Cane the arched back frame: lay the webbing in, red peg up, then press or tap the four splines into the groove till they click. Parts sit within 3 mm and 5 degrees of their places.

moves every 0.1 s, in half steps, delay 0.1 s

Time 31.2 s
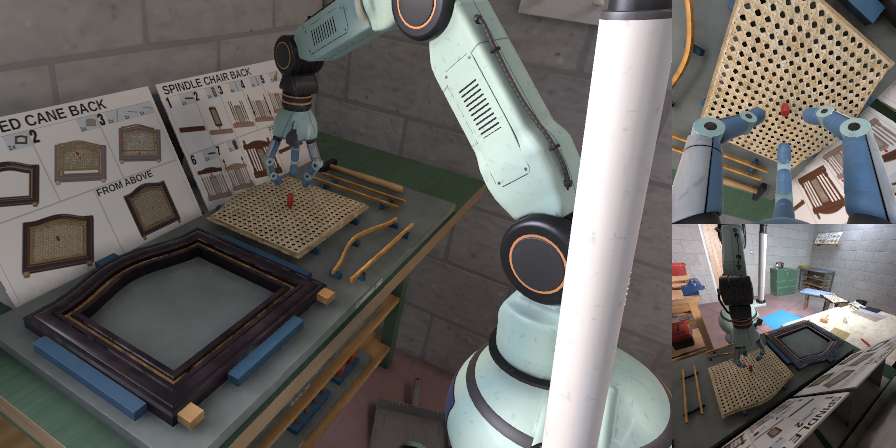C530 R487616506500600499415501553049t500467647i528516647m472516647e536518444

hold
hold
hold
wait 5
R500516500t500505500i495497500m505497500
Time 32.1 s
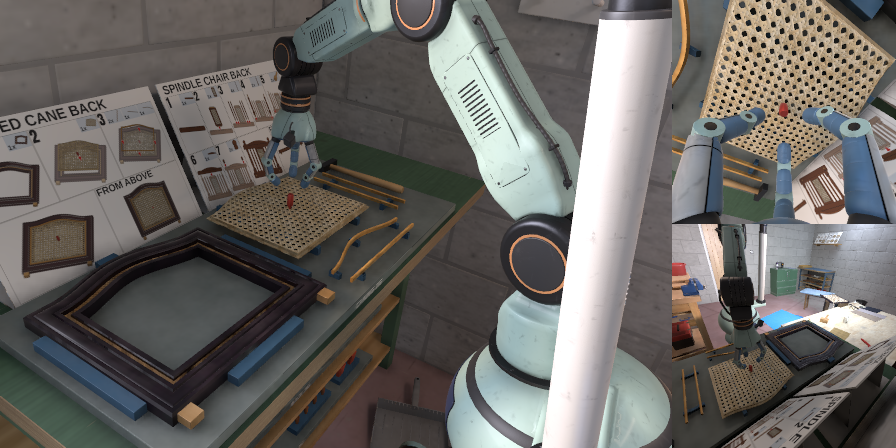C530 R486616506500600500416500554049t500467647i528516647m472516647e536518445

R501532498
R499544497t500506500i495497500m505497500
R499546497t500503500i498499500m502499500
R501540498t500509497i489493495m512493495
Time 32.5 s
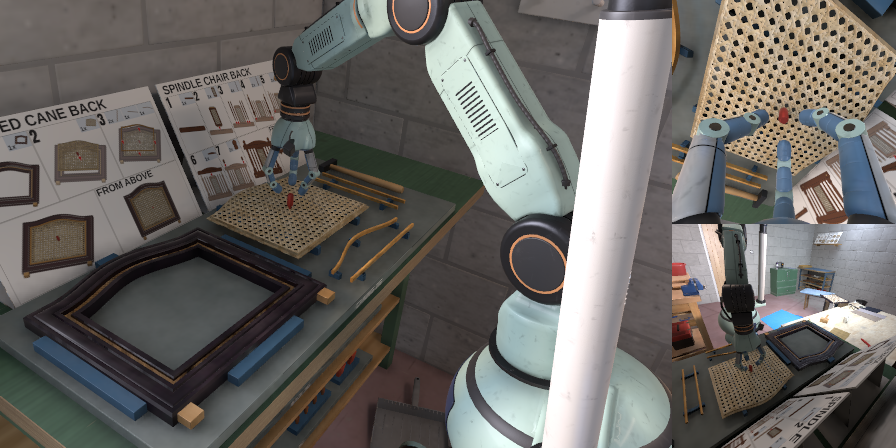C530 R486622506500600500416500554039t500472647i524514647m476514647e535520446

R500530500t500502499i498499499m502499499
R500516500t500511496i486492494m514492494
R500504500t500497501i503502502m497502502
Rt500506498i493496497m508495497
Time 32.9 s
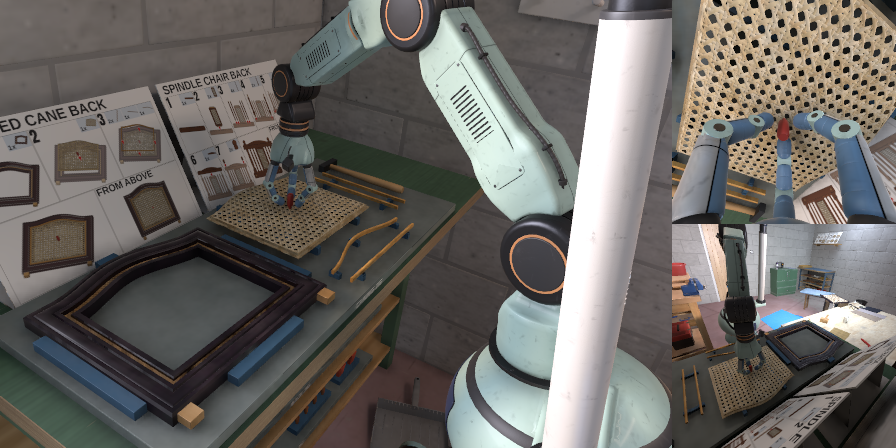C530 R486629506500600500416500554024t500479645i517510644m483510644e533523448

R500500500t500495502i507504503m493504503
Rt500496502
Rm493504503
Rt500498501
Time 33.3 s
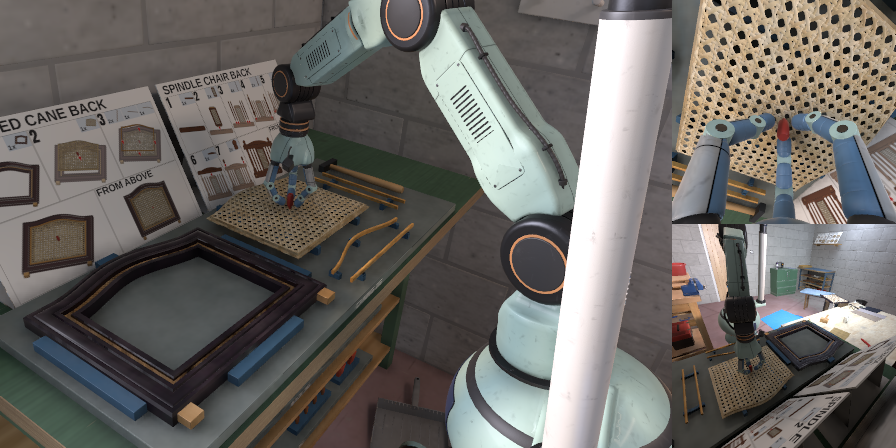C530 R486629506500600500416500554026t500478646i518510645m483510645e533523448

hold
Rt500505500i497498500m504498500
hold
Rt500505500i497498500m504497500
Rt500505500i497498500m504497500
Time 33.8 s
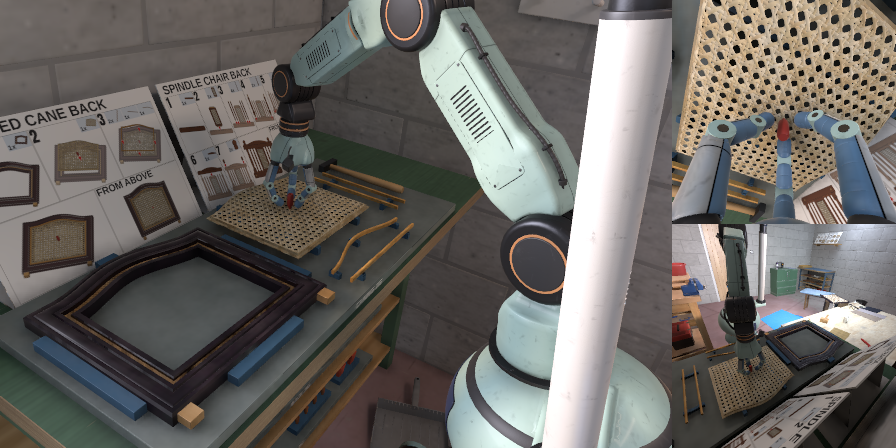C530 R486629506500600500416500554025t500480647i519511646m482511647e533523447

Rt500505500i497498500m504497500
Rt500505500i496498500m505498500
Rt500505500i496498500m505498500
Rt500505500i496498500m505498500
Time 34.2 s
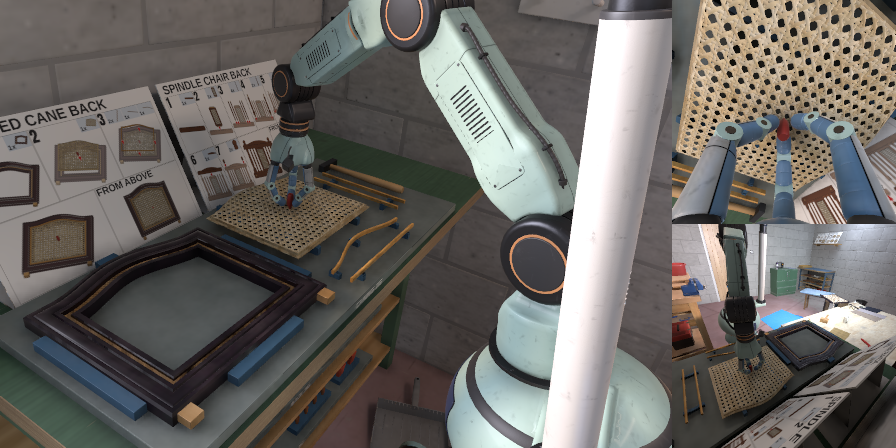C530 R486629506500600500416500554015t500486647i515509646m487507647e533523447

Rt500500499i496498501m500499500
Rt500502499i499499500m502498499
Rt500508496i492495495m510494494
Rt500513494i487492491m516491490
R500498500i487492491
R500488500
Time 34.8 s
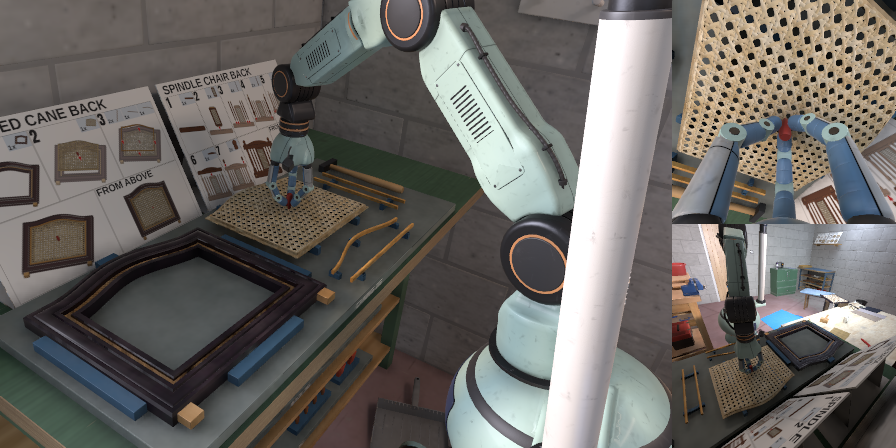C530 R486629506500600500416500554009t500489646i512507646m490507647e533523448

R500478500
R500474500
R500476500
hold
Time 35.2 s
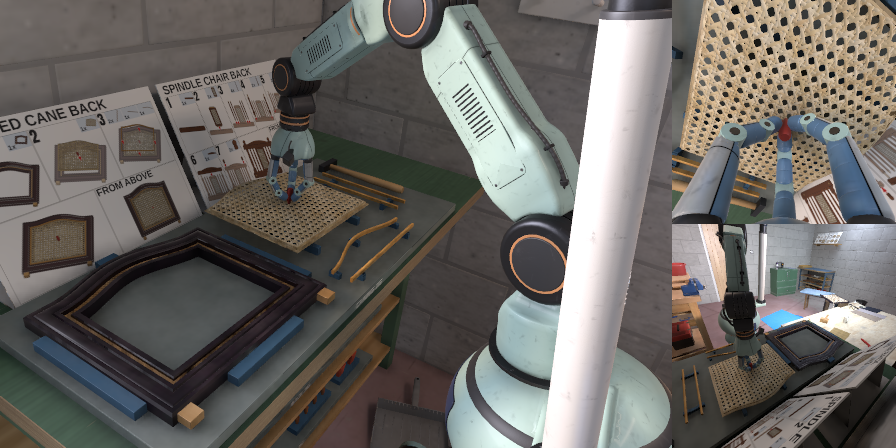C530 R486625506500600500416500554008t500489646i512507646m490507646e534521446

R499496502
hold
hold
hold
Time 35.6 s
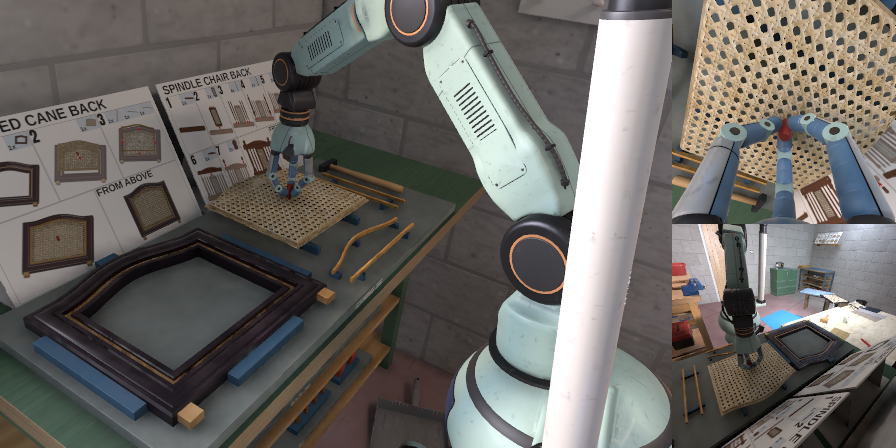C530 R486623506500600500416500554008t500489646i512507646m490507646e534521446

R496500488
R489498470
R477496448
R469496428
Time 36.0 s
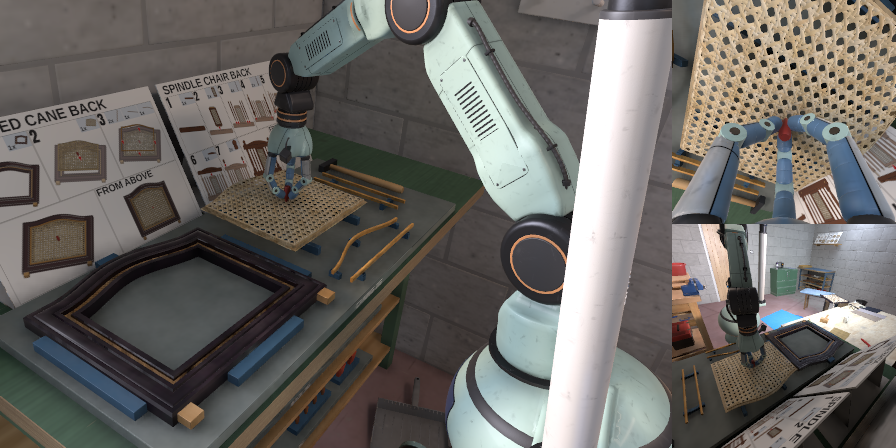C530 R485623502500600500416500554008t500489646i512507646m490507646e534520445

R464496415
R461496408499500497500
R459498404
R459500404m513491492
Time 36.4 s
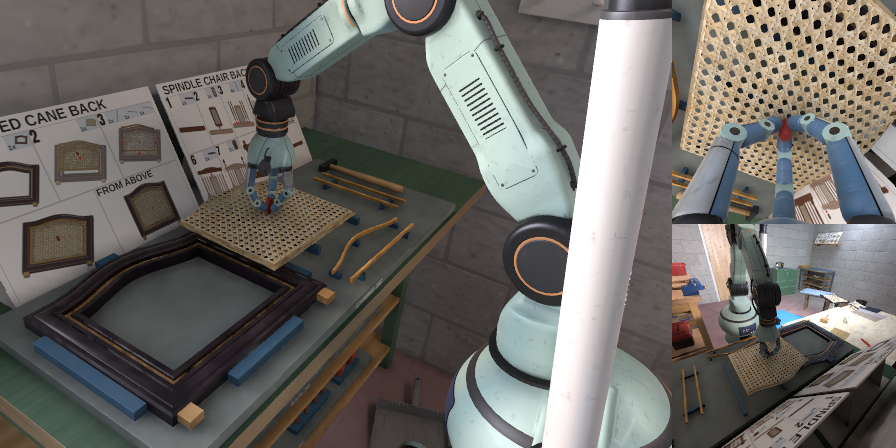C530 R476622483501600500416501554008t500489646i512507646m490507646e532515436

R461500405t500512494i486492492m514490491
R461500405498500499500t500511494i487492492m513491492
R461502405t500513493i485491491m516490490
R459504404t500511494i487492492m514491492
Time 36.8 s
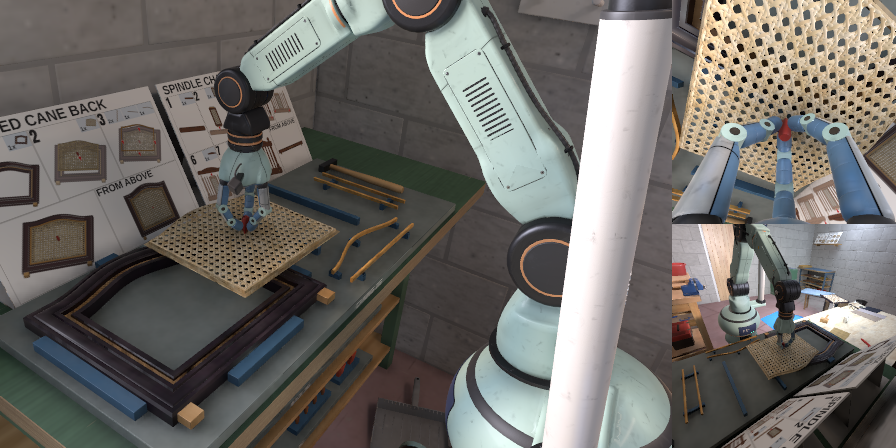C530 R467623463502600500416502554008t500489646i512507646m490506646e530513428

R461504405
R459504407499500497500t500512494i486492492m514490491
R459506407t500511494i487492492m514491491
R459508407
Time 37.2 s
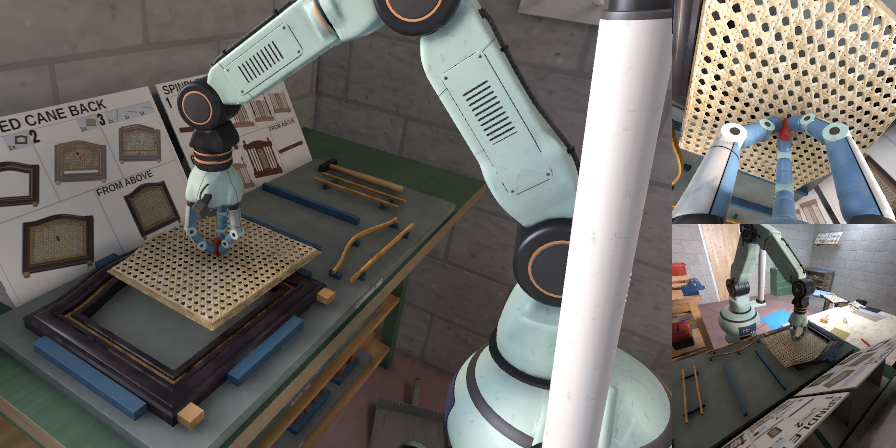C530 R458623442504600500416503554008t500489646i512507646m490506646e526513420

R464506417
R470506434m514491492
R482504456t500513494i485491491m515490490
R489502473t500511495i487492493m514491492
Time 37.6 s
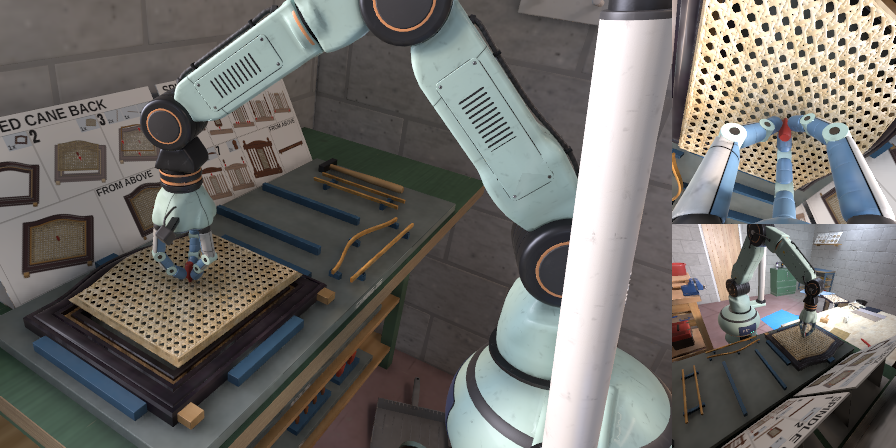C530 R451625426504600500416503554008t500489646i512507646m490506646e521516414

R495500487
Rt500511494i487492492
R500500500
hold
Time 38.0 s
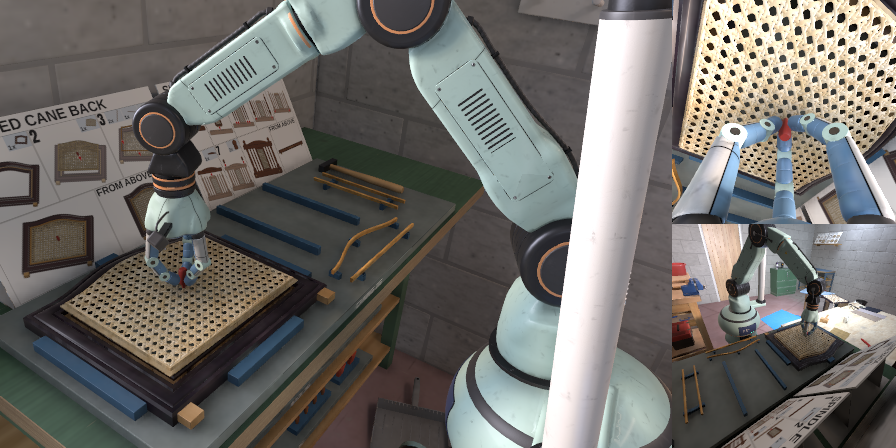C530 R450625423504600500416503554008t500489646i512507646m490506647e520516413

hold
R501506498500498500500
R503512499502496501500
R503516499
R501514498
